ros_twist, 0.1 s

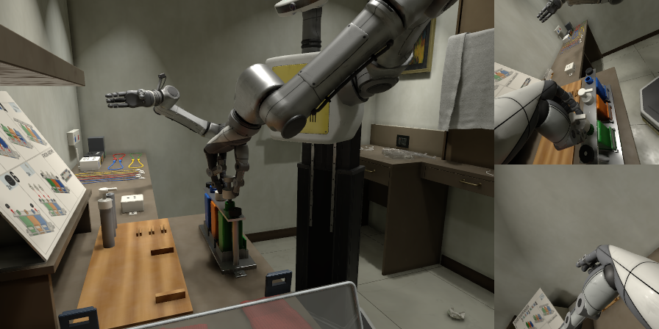R 411 -561 375, 76 65 -3, 65 -76 -9, 104, tips 9 -10 133, 25 112 135, 7 113 135, -11 113 131. L 540 89 171, 0 0 -100, 5 100 0, 23, tips 15 -31 134, 25 -71 135, 7 -70 135, -12 -47 60. Base. Camera 1033 573 361, -74 -65 -20, -66 75 -1

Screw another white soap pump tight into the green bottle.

right_twist: {linear: {x: 0.000, y: 0.000, z: 0.000}, angular: {x: 0.00, y: 0.00, z: 0.00}}
right_gripper: {position: 0.104}
right_thumb: {thumb_x: 0.000, thumb_y: 0.000, thumb_z: 0.000}
right_index: {index_x: 0.000, index_y: 0.000, index_z: 0.000}
right_middle: {middle_x: 0.000, middle_y: 0.000, middle_z: 0.000}
right_ring: {ring_x: 0.000, ring_y: 0.000, ring_z: 0.000}
left_twist: {linear: {x: 0.009, y: -0.001, z: -0.040}, angular: {x: 0.01, y: 0.01, z: 0.09}}
left_gripper: {position: 0.008}
left_thumb: {thumb_x: 0.000, thumb_y: 0.000, thumb_z: 0.000}
left_index: {index_x: 0.000, index_y: 0.000, index_z: 0.000}
left_middle: {middle_x: 0.000, middle_y: 0.000, middle_z: 0.000}
left_ring: {ring_x: 0.000, ring_y: 0.000, ring_z: 0.000}
cmd_vel: {linear: {x: 0.000, y: 0.000}, angular: {z: 0.00}}
